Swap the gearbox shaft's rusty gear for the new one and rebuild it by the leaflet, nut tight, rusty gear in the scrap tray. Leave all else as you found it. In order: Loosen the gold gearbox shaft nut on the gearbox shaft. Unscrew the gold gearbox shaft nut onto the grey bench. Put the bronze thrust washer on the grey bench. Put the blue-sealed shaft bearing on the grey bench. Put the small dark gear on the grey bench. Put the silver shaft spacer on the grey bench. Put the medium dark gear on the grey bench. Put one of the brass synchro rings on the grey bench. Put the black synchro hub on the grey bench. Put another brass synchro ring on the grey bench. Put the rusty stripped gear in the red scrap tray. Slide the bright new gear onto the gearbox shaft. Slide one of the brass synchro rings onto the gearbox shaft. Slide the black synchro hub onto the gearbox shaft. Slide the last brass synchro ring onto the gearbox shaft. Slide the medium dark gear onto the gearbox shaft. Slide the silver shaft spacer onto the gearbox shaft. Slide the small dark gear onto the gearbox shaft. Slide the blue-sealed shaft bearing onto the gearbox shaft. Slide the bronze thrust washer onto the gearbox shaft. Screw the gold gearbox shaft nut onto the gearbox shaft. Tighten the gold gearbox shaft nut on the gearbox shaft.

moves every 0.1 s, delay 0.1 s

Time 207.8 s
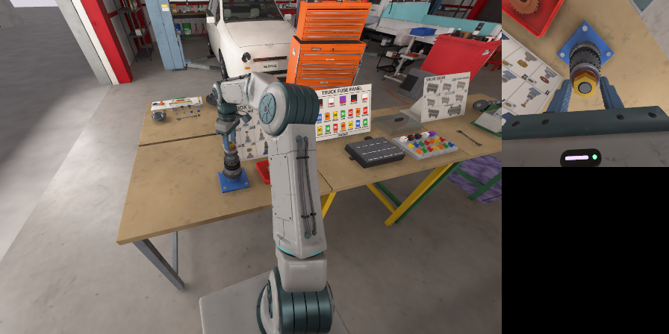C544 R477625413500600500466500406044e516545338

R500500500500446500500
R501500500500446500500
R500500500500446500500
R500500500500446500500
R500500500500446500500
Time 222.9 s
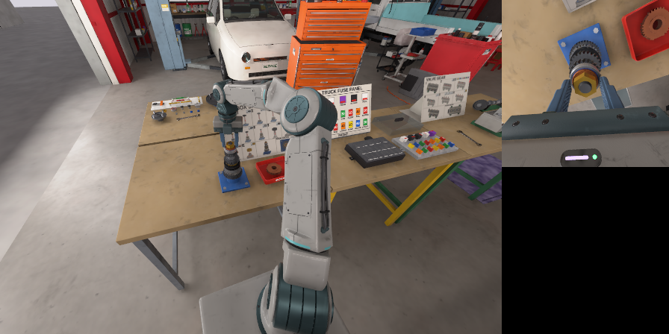C544 R477626413500600500600500498044e530552344

hold
hold
R500500500500504500490
R500500500500523500490
R500500500500543500500
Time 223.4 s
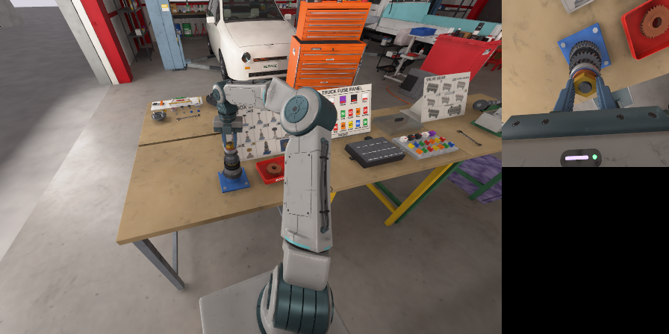C544 R477626413500600500600500491031e529552344

R500500500500553500500
R500500500500555500500
R501501500500556500500
R501501500500556500500
R501501500500556500500
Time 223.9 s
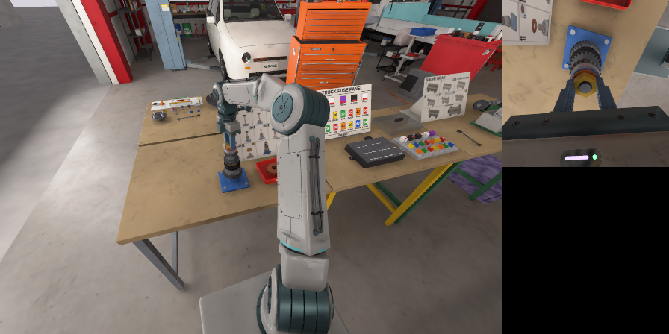C544 R477626413500600500548500412031e523548341

R501501499500555500500e491496496
R501501499500555500500
R501501499500556500500
R501501499500556500500
R501501499500555500500
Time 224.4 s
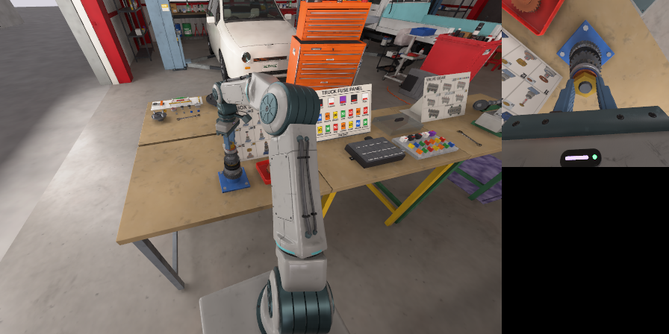C544 R477626413500600500449500414031e517546338

R501501499500555500500
R501501499500556500500
R501501499500556500500
R501501499500555500500
R500501498500555500500
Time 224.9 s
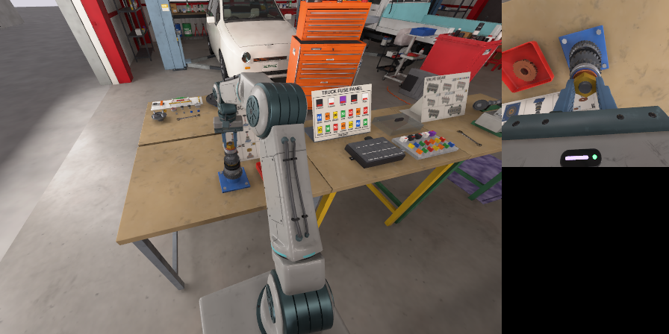C544 R477626414500600500400500499031e510544335

R500501498500556500500
R500502498500556500500
R500502499500553500500e492499497
R500502499500542500500
R500501499500530500500
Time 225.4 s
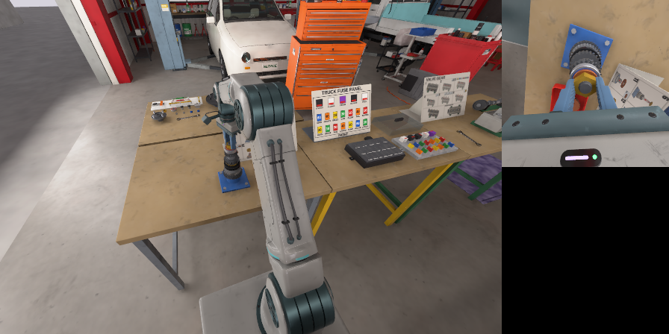C544 R477626414500600500445500583031e504544333

R500502499500525500500
R500502499500523500500
R500502499500515500500
hold
hold
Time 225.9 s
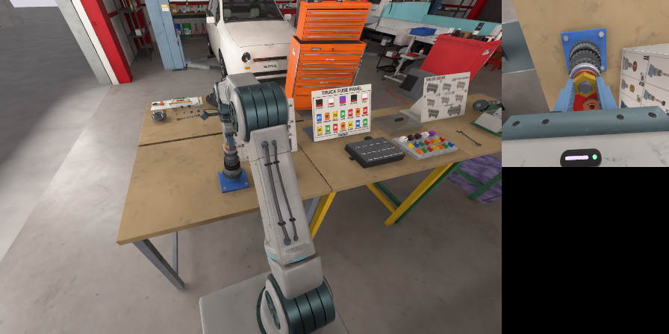C544 R477626414500600500476500597032e502544333

R500502499500503500528
hold
hold
hold
R500498500
